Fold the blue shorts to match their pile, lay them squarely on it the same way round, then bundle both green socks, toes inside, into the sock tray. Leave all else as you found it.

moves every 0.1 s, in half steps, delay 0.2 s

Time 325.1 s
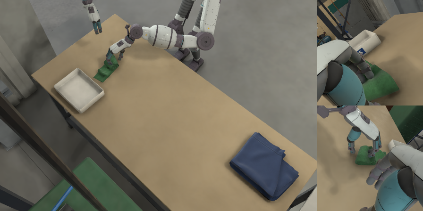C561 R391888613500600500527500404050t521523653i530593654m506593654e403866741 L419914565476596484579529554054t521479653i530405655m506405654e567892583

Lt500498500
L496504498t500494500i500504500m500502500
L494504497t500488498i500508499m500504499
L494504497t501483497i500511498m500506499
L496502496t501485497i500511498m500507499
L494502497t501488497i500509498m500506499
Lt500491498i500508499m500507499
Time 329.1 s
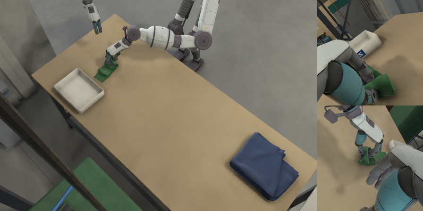C561 R391888613500600500527500404050t521523653i530593654m506593654e403866741 L415914563476596483579529554005t523453652i530427654m506427654e563891583

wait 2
Lm500506498
L501506501
L504504504
L508504512
L511500517501498499500
L515498524503498497500
L519494532504498496500
L522494537506496495500
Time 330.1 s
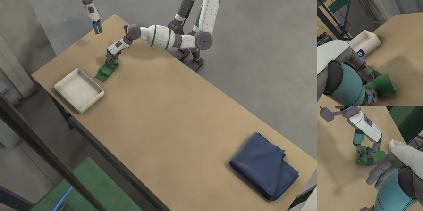C561 R391888613500600500527500404050t521523653i530593654m506593654e403866741 L416914565476596484579529554005t523453652i530427655m506427654e564892584

L524492540504496493500
L522492537504496493500
L516492529506496492500e496498498
L508492514507496490500
L501488504507494490500
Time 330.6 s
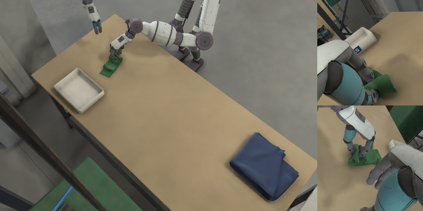C561 R391888613500600500527500404050t521523653i530593654m506593654e403866741 L422912574481597486578524557005t523453652i530427655m506427654e565894585

L496488498509494489500
L496486496509494489500
L496486496509494489500
L496486496509494489500
L495486494509496489500
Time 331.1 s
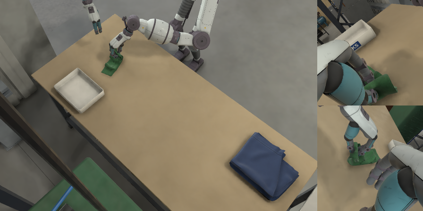C561 R390888613500600500527500404050t521523653i530593654m506593654e403866741 L423909575490599493577512563005t523453652i530428654m506428654e560892584

L495488494509496489500m501506498
L495490494509494489500
L495488491509494492500
L495492491510494490500
L495492491510496490500
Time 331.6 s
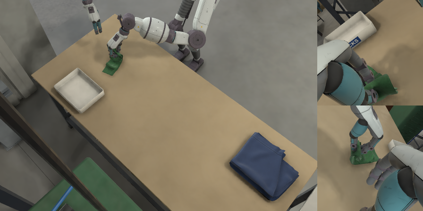C561 R391888613500600500527500404050t521523653i530593654m506593654e403866741 L422906574500600501574500567005t523453652i530428654m506428654e552888584

L493492490509496489500
L493494487507494490500
L490494487509494492500
L490492487510494490500
L492494486510496490500
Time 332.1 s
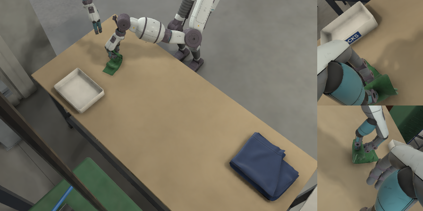C561 R391888613500600500527500404050t521523653i530593654m506593654e403866741 L421904572508599509571488570005t523454652i530428654m506428654e545885583

L491494484509496489500
L491496484507496490500
L490496487507496493500
L493498487506496495500
L495498491504496496500
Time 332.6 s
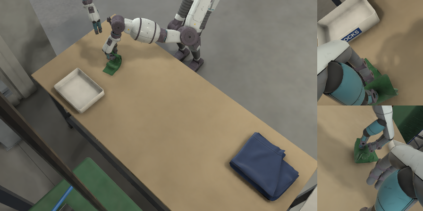C561 R391888613500600500527500404050t521523653i530593654m506593654e403866741 L418903568516597517567476571005t522454652i530428654m506428654e537880583

L497500494503498497500t501482493
L499500499
hold
hold
L499500499501500499500
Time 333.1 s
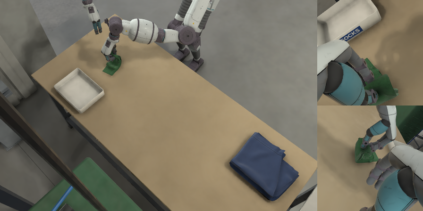C561 R391888613500600500527500404050t521523653i530593654m506593654e403866741 L418902567518596521565472571005t522454652i530428654m506428654e534878583

L497500494503498497500e495488494
L495500491504496496500e490478490
L492500488506496495500e488474487
L489502486507496493500e481470488
L489504483509496492500e478468488
L488504481509494492500e476464489
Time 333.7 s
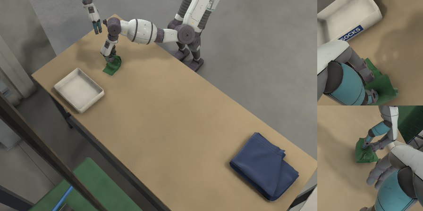C561 R391888613500600500527500404050t521523653i530593654m506593654e403866741 L417902566520595524562469572005t522454652i530428654m506428654e533874582

L489504480512494492500e476466492
L488504481512494492500e475466494
L488506481509494492500e475466496
L489508483509494492500e473470501
L489506483510496493500
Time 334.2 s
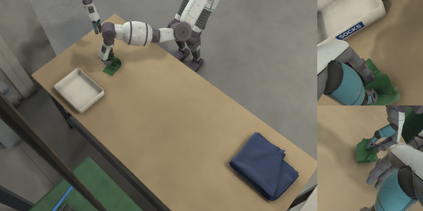C561 R391888613500600500527500404050t521523653i530593654m506593654e403866741 L414903561526590533556457571005t522454652i530428654m506428654e526866579

L489510483510496493500
L488512481510496493500
L488514481512496492500
L489516483510496493500
L489516486507496493500
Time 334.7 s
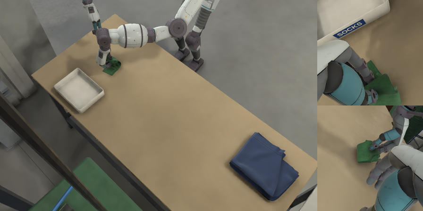C561 R391888613500600500527500404050t521523653i530593654m506593654e403866741 L411906557531585543550447569005t522454652i530428654m506428654e518859581

L492514488506496495500
L495510491504498496500
L497508494503498497500
L497504497
hold
